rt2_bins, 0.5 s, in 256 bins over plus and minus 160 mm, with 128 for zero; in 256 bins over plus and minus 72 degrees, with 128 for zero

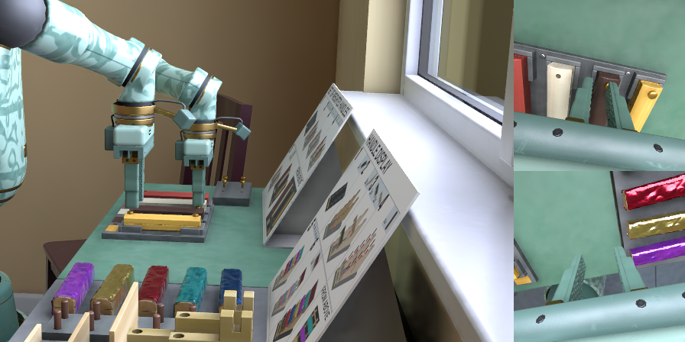R 336 -327 128, 1 0 -100, -23 -97 0, 39. L 479 -66 58, 1 -3 -100, -24 -97 2, 19. Camera 234 -1672 460, 21 95 -21, 98 -21 4

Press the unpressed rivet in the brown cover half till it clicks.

0 128 128 128 128 128 128 165 128 127 149 128 128 128 211
